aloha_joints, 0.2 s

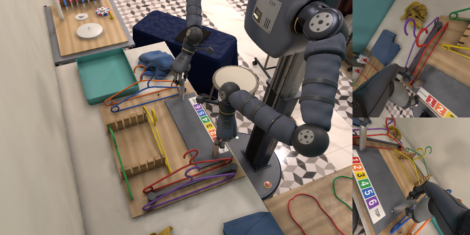R joints 29 63 -81 125 7 -44 58, 353 -186 161, 0 0 -100, 87 50 0, 18, tips 15 31 124, 24 64 125, 6 64 125, -10 42 56, -22 41 51. L joints 46 48 -86 123 40 -94 144, 345 181 181, -15 -34 -93, -36 -85 37, 44, tips 15 -18 125, 24 -76 126, 7 -76 126, -10 -40 66, -22 -39 60. Torso joints 921. Base. Camera 752 750 1111, -23 -59 -77, -93 37 0
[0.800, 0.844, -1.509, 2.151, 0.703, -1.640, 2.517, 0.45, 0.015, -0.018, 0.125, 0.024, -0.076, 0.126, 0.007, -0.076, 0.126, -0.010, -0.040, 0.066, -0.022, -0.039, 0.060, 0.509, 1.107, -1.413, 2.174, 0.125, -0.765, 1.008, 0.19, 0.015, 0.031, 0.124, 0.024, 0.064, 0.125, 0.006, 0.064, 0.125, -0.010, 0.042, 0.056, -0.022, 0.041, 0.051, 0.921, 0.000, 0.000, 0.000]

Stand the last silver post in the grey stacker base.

[0.799, 0.844, -1.509, 2.151, 0.703, -1.640, 2.517, 0.45, 0.015, -0.018, 0.125, 0.024, -0.076, 0.126, 0.007, -0.077, 0.126, -0.010, -0.040, 0.066, -0.021, -0.039, 0.060, 0.493, 1.097, -1.413, 2.168, 0.105, -0.767, 1.017, 0.04, 0.017, 0.051, 0.117, 0.022, 0.053, 0.121, 0.006, 0.054, 0.121, -0.011, 0.042, 0.057, -0.021, 0.041, 0.052, 0.921, 0.000, 0.000, 0.000]
